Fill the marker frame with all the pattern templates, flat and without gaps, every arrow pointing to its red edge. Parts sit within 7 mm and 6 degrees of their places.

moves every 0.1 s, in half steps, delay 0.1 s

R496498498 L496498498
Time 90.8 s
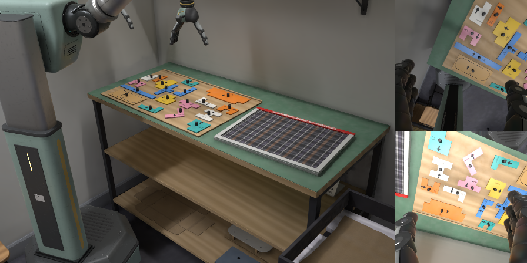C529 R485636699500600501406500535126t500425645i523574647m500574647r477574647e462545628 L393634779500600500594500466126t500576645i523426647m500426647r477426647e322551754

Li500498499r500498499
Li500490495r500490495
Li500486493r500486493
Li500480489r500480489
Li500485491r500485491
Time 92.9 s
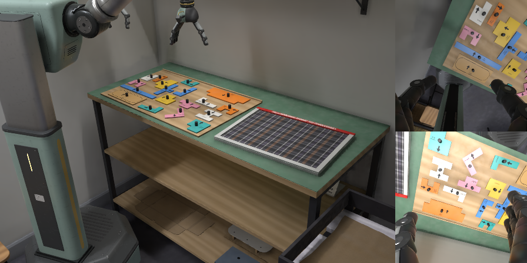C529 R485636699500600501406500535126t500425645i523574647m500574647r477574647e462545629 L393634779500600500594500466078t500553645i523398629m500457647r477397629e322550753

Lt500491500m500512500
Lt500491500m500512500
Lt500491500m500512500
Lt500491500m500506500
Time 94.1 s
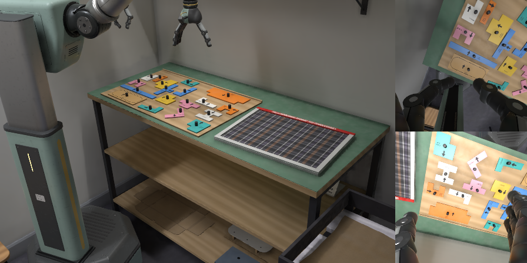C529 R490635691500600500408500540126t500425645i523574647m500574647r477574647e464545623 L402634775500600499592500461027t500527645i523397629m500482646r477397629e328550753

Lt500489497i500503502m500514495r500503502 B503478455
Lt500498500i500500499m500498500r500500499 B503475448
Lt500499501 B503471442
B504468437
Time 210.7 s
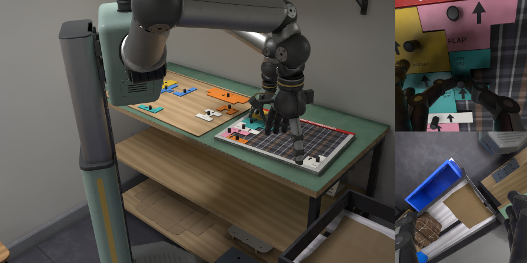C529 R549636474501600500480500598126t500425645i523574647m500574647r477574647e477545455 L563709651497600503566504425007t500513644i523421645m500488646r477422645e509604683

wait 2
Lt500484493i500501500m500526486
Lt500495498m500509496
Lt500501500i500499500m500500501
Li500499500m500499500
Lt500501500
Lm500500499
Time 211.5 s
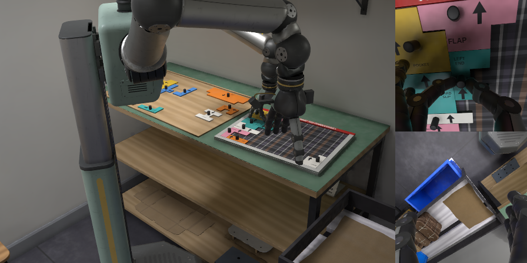C529 R549636474501600500480500598126t500425645i523574647m500574647r477574647e477545455 L563710651497600503566504425011t500515644i523421645m500486647r477422645e509604683

Lt500503500m500498500
Lt500507500i500492496m500493500r500492496
Lt500508500i500486492m500493500r500486492
Lt500505500i500483489m500495500r500485491
Li500485489m500498500r500487491
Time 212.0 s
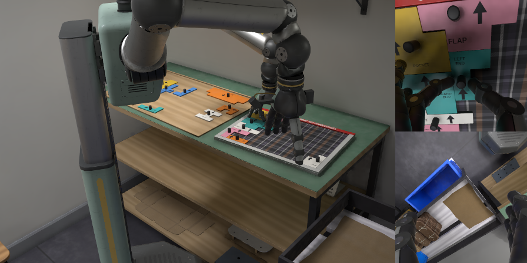C529 R549636474500600500480500598126t500425645i523574647m500574647r477574647e477545455 L563710651497600503566504425021t500520644i523414642m500481647r477416642e509604683

Li500489492r500488491
L499494501r500491493
L499472501i500497497r500493495
L496450501500498500500i500499499
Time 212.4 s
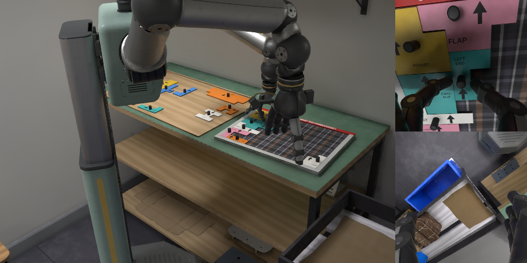C529 R549636474500600500480500598126t500425645i523574647m500574647r477574647e477545455 L563710651497600503566504425025t500522645i523399630m500479647r477401632e509604683

L487454510499496501500i500499499
L477472525499494501500
L459490541500490500500
L443496559499484499500
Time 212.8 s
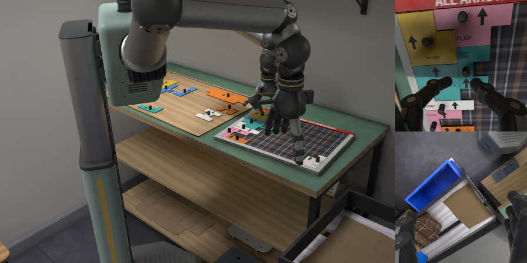C529 R549636474500600500480500598126t500425645i523574647m500574647r477574647e477545455 L561701653497600503568504427025t500522645i523398629m500479647r477397629e507599688

L429498576499478499500
L420498584499476499500
L414500590499476501500
L414500587499476501500
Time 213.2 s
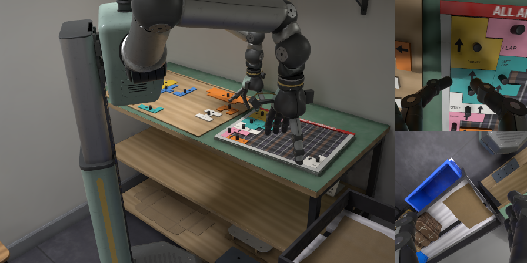C529 R549636474500600500480500598126t500425645i523574647m500574647r477574647e477545455 L547701669498600502579503438025t500522645i523398629m500479647r477397629e493599704

L416500589500474500500e408490560
L417498587500476500500e408492552
L417498587499476499500e398498547
L417500587499476499500
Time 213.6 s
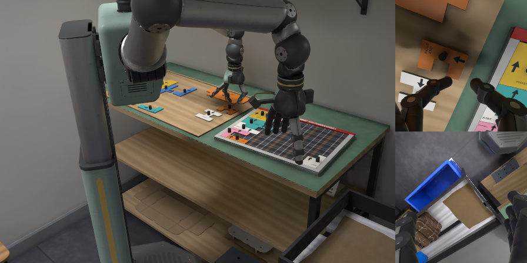C529 R549636474501600500480500598126t500425645i523574647m500574647r477574647e477545456 L529701688498600501589503454025t500522645i523398629m500479647r477397629e472598718

L419498586500476500500
L417498587500476500500
L417498587500476500500
L419500589500474500500
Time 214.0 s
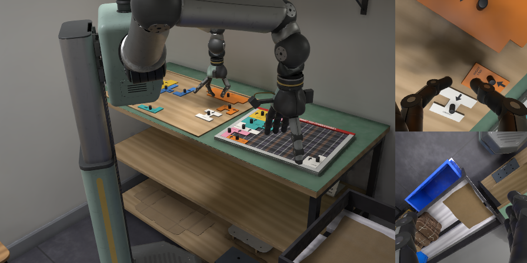C529 R549636474501600500480500598126t500425645i523574647m500574647r477574647e477545456 L511701707499600500596501471025t500522645i523398629m500479647r477397629e448598725

L420500587501476499500
L417500587501476499500
L417498587500474500500
L417498587500476500500
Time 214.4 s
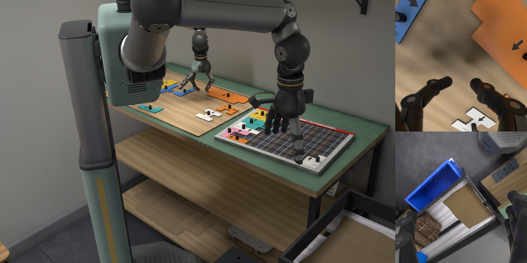C529 R549636475501600500480500598126t500425645i523574647m500574647r477574647e477545456 L493701727499600500599501490025t500522645i523398629m500479647r477397629e427599726

L427500578501480499500
L439502564501482499500
L457510544501486501500
L473518526501492501500
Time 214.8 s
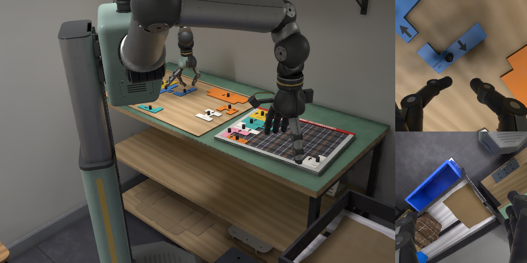C529 R548636475501600500480500598126t500425645i523574647m500574647r477574647e478545456 L477701744500600500600500506025t500522645i523398629m500479647r477397629e413598724

L487512512
hold
hold
hold
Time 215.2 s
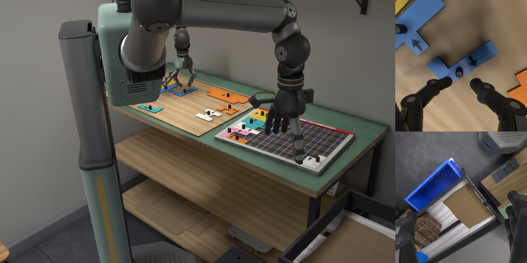C529 R549636475501600500480500598126t500425645i523574647m500574647r477574647e478545456 L473704748500600500600500510025t500522645i523398629m500479647r477397629e413598724

hold
hold
L500500497
L502500496
hold
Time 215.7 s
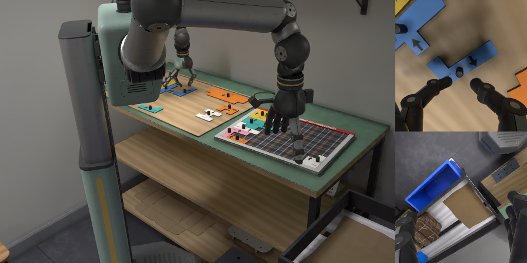C529 R549636475501600500480500598126t500425645i523574647m500574647r477574647e478545456 L473704748500600500600500510025t500522645i523398629m500479647r477397629e413598724

hold
hold
L493506501
L490516504
L491522503
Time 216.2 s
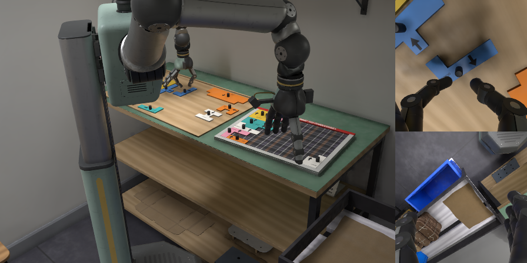C529 R549636475501600500480500598126t500425645i523574647m500574647r477574647e478545456 L473705747500600500600500510025t500522645i523398629m500479647r477397629e413598724

L496524501
L496520498
L499512499
L499504499
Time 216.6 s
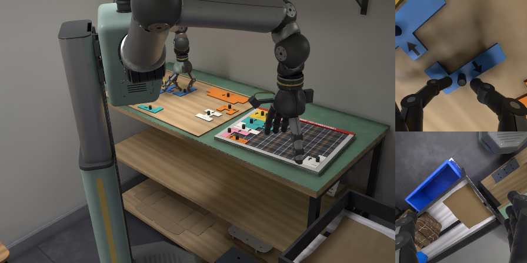C529 R549636475501600500480500598126t500425645i523574647m500574647r477574647e478545456 L472710748499600500600501510025t500522645i523398629m500479647r477397629e414599724

hold
hold
Lt500499500m500502500
Lt500496500m500505500
hold
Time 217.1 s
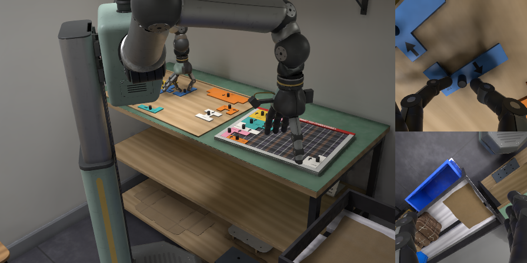C529 R549636475501600500480500598126t500425645i523574647m500574647r477574647e478545456 L472711748500600500600500510025t500522645i523398629m500480647r477397629e415599724

Lt500496500m500505500
Lt500496500m500505500
Lt500496500m500505500
Lt500496500m500505500
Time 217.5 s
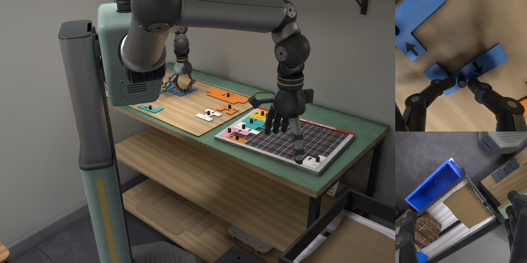C529 R549636475501600500480500598126t500425645i523574647m500574647r477574647e478545456 L472711748500600500600500510015t500518644i523398629m500485647r477397629e415599724

Lt500496501m500505500
Lt500493498i500502502m500512495r500501501
Lt500485493i500506505m500524487r500504504
L499498499t500479488m500533479r500506505
L499490499i500506505r500507506
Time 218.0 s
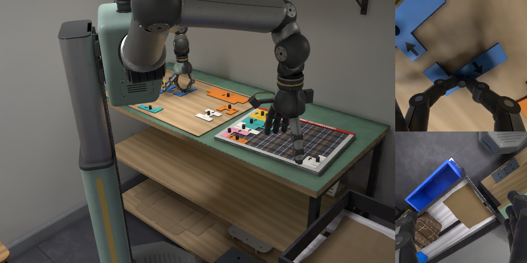C529 R549636475501600500480500598126t500425645i523574647m500574647r477574647e478545456 L472710748500600500600500510009t500515645i523399631m500489647r477398630e415599724

L499482499t500478489i500506505m500533480r500506505
L500468500t500479490i500507505r500506505e486502494
L499458499i500507505r500506505e483504494
L499456499
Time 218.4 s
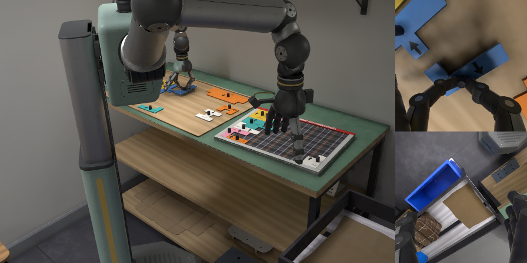C529 R549636475500600500480500598126t500425645i523574647m500574647r477574647e478545456 L472707748500600500600500510007t500514644i523406637m500489646r477406636e413599724

L499460499i500506504r500504502
L499476499
hold
hold
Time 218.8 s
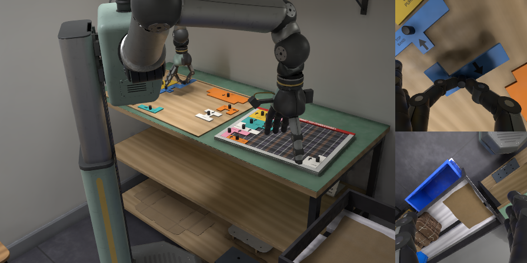C529 R548636475501600500480500598126t500425645i523574647m500574647r477574647e478545456 L472699748500600500600500510007t500514644i523413641m500489646r477414642e410599723

hold
L506492486500494500500
L513486468500488500500
L527488444500480500500
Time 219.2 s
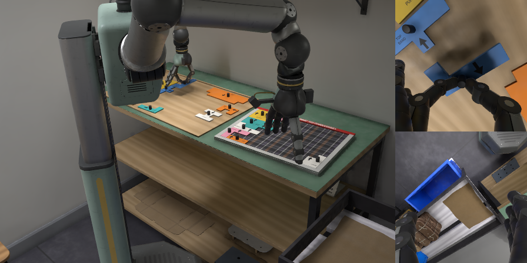C529 R549636475501600500480500598126t500425645i523574647m500574647r477574647e478545456 L472699747500600500599500512007t500514644i523415642m500489646r477416643e410599723

L539494422500472500500
L550498402499464501500
L556498388499458501500
L558498384499458501500
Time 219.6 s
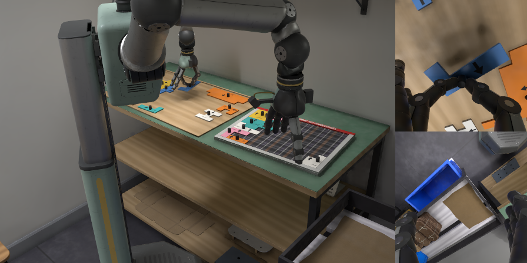C529 R548636475501600500480500598126t500425645i523574647m500574647r477574647e478545456 L481698731499600500595501532007t500514644i523415642m500489646r477416643e415598724

L558498384499456501500
L559498383497456500500
Re501498501 L558498384497456500500e602494502
L558498384497456503500
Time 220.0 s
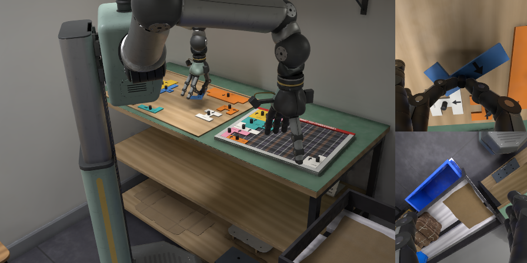C529 R549636474501600500480500598126t500425645i523574647m500574647r477574647e478545456 L495698706498600500580501560007t500514644i523415643m500489646r477416643e432598726

L559496385499456501500
L559498383499456501500
L558498384497456500500e620504466
L558498387497456500500e620500455
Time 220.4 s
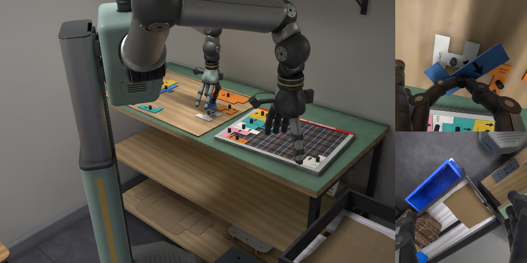C529 R549636474501600500480500598126t500425645i523574647m500574647r477574647e478544456 L509697680498600499556502583007t500514644i523415643m500489646r477416643e458598723

L559498385497454500500
L559498385497456500500
L556500388497456503500
L555498392499458501500
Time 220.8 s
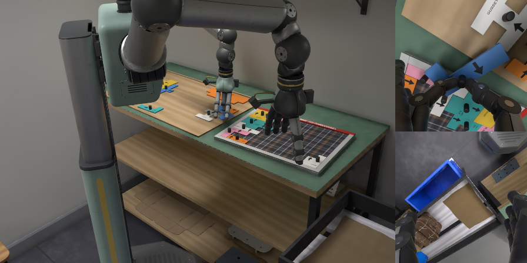C529 R549636474501600500480500598126t500425645i523574647m500574647r477574647e477545456 L522698655498600497525503597007t500514644i523415643m500489646r477416643e483599712

L549498401497462500500e582498421
L544498413499466499500e570484428
L538498430499472499500e552494439
L528500443499478499500e537506451
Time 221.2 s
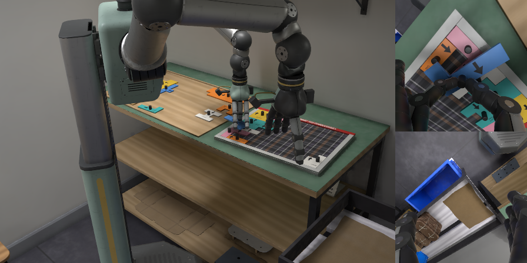C529 R549636474501600500480500598126t500425645i523574647m500574647r477574647e477544456 L534698633499600496496504600007t500514644i523415643m500489646r477416643e502599695

L522498459499484499500e526506461
L513512473499488499500e518512472
L507522485
L502526493499498499500
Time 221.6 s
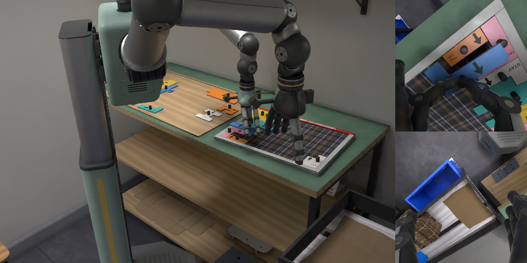C529 R549636474500600500480500598126t500425645i523574647m500574647r477574647e477544456 L540699622500600495482505598007t500514644i523415643m500489646r477416643e508601686

L499528499
L497526503
L497520503
L497512500
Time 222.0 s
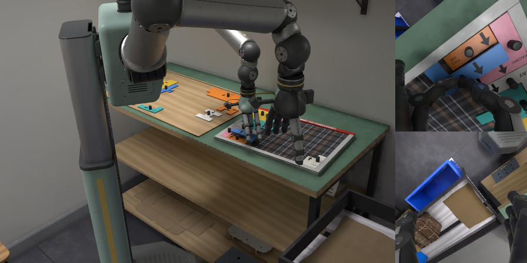C529 R549636474501600500480500598126t500425645i523574647m500574647r477574647e477545456 L540705621500600495482505598007t500514644i523415643m500489646r477416643e509605685

hold
hold
L497498503
hold
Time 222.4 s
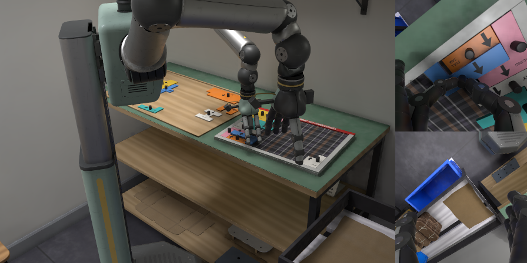C529 R549636474501600500480500598126t500425645i523574647m500574647r477574647e477545456 L540707621500600495482505598007t500514644i523415643m500489646r477416643e509606684

hold
L497498503
L497498506
hold
hold
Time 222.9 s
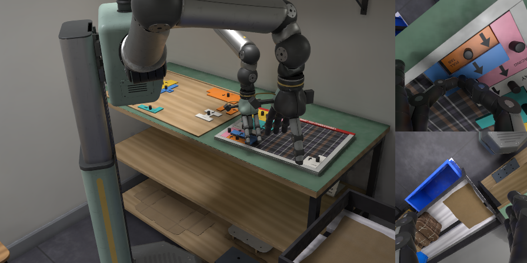C529 R549636474500600500480500598126t500425645i523574647m500574647r477574647e477545456 L540707622500600495482505598007t500514644i523415643m500489646r477416643e508606685

hold
L500500500501500501500
L503502500501500504500
L501504501
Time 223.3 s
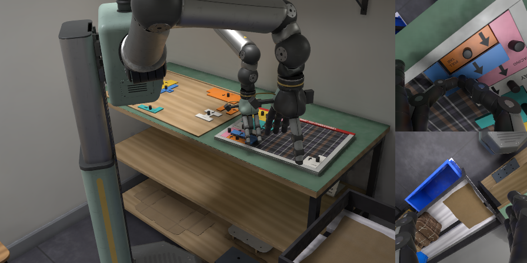C529 R549636474501600500480500598126t500425645i523574647m500574647r477574647e477545456 L540707622499600495482505598007t500514644i523415643m500489646r477416643e508606684

L499506501
L499506501
L497506503
L496504501
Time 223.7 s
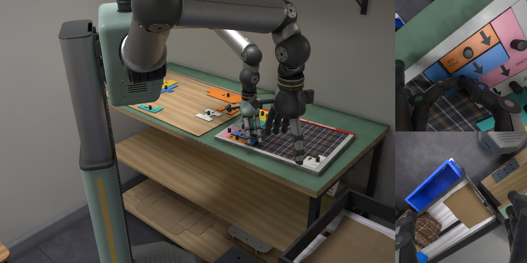C529 R549636474500600500480500598126t500425645i523574647m500574647r477574647e477545456 L541708622498600495481504598007t500514644i523415643m500489646r477416643e509607683

L494502500
L496502501
L496502501
hold
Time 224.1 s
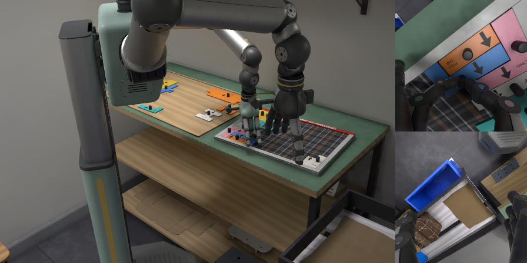C529 R549636474501600500480500598126t500425645i523574647m500574647r477574647e477545456 L540709622498600495482504598007t500514644i523415643m500489646r477416643e509607683

L499500501
hold
hold
Lt500484493i500499499m500526486r500496497
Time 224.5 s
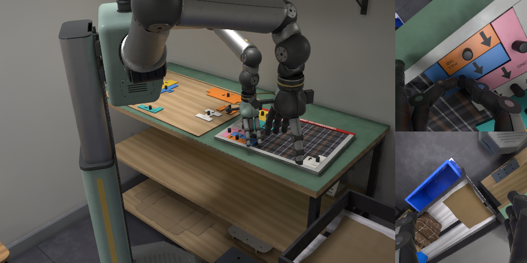C529 R549636474500600500480500598126t500425645i523574647m500574647r477574647e477545456 L540710622498600495481504598008t500514644i523415642m500489646r477417644e509607683

Lt500494498i500499500m500509496r500499499
Lt500501500i500499500m500500501r500499500
Lm500499500
Lt500501500i500501501
Li500501500m500500499
Lt500503500i500496498m500497499r500496498
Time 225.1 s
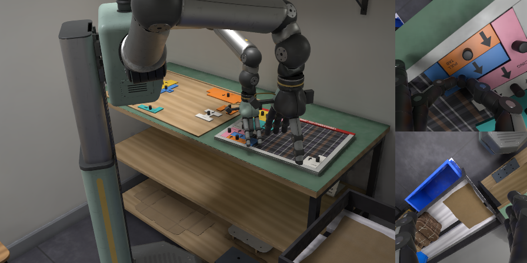C529 R549636474501600500480500598126t500425645i523574647m500574647r477574647e477545456 L540710622498600495481504598012t500516644i523415643m500487647r477416643e509607683

Lt500507500i500493496m500492499r500492495
Lt500509500i500490493m500492500r500491494
Lt500505500i500492494m500495500r500488491
L496494501t500501500i500494496r500491493
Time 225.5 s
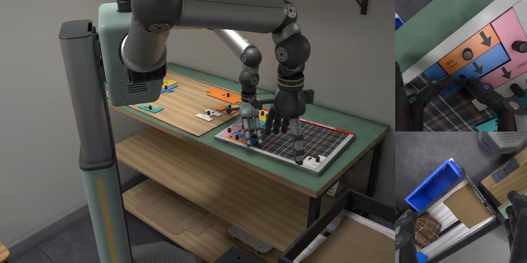C529 R549636474500600500480500598126t500425645i523574647m500574647r477574647e477545456 L540710622498600495481504598025t500522644i523409639m500480646r477409639e509607683

L496472501r500495496
L497450503500502500500i500489491r500496497
L491454514501512499500i500492493r500496497
L480474528501524499500e490472521
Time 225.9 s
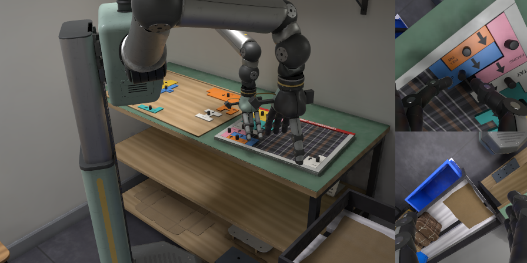C529 R549636474500600500480500598126t500425645i523574647m500574647r477574647e477545456 L540703622498600495483504598025t500523644i523401633m500480646r477403634e509604684

L465488553500544500500r500496496
L452496574500562500500
L438500592501578499500r500496496
L428500604503590497500r500498498
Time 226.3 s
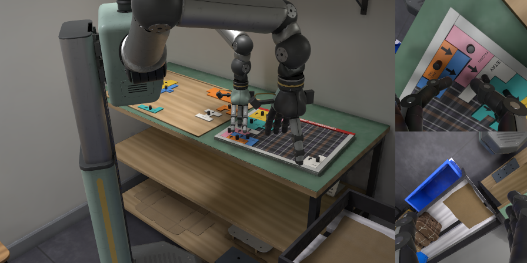C529 R549636474500600500480500598126t500425645i523574647m500574647r477574647e477545456 L532701635498600497521504598025t500522644i523398629m500480646r477402633e503599694

L427498609503596497500
L427498606501596499500e411478574
L428498607501594499500r500495496e401482570
Re504502502 L431500604502592496500e391488563
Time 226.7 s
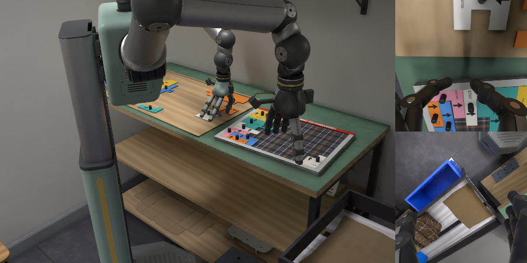C529 R549636474501600500480500598126t500425645i523574647m500574647r477574647e477544456 L516701658498600500580502559025t500522644i523398629m500480646r477403634e485595711

L436502595500584497500
L446500579500572497500
L460508560501556499500r500498498
Re504500502 L472520538501536499500e452520513
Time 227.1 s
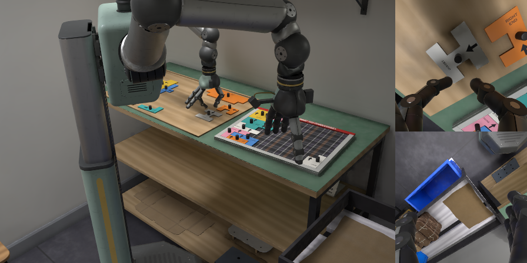C529 R548635474501600500480500598126t500425645i523574647m500574647r477574647e477545456 L503701678500600500600500505025t500522644i523398629m500480646r477399630e460594723

L487514518501518499500e474516508
L496504507r500498498e491508503
Lr500497497
hold
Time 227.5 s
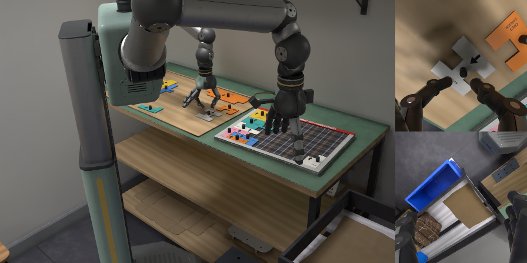C529 R549636474500600500480500598126t500425645i523574647m500574647r477574647e478545456 L501704681501600501600499493025t500522644i523398629m500480646r477400631e453597725

hold
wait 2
L499500499
hold
hold
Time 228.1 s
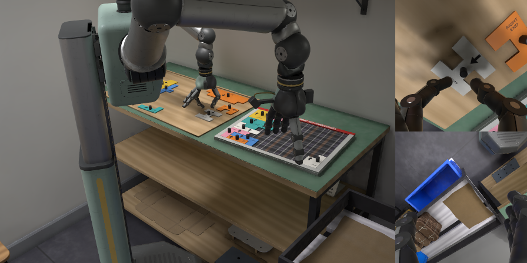C529 R549636474501600500480500598126t500425645i523574647m500574647r477574647e477545456 L501704681501600501600500493025t500522644i523398629m500480646r477399631e453597724

L501508501
L504518502
L504524502
L501526501
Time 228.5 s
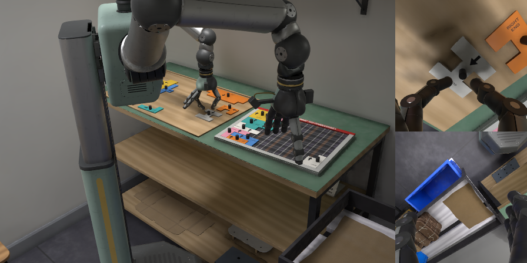C529 R549636474501600500480500598126t500425645i523574647m500574647r477574647e477545456 L501706682500600501600500493025t500522644i523398629m500480646r477399631e454597724

L499520501
L497512500
hold
L499500499
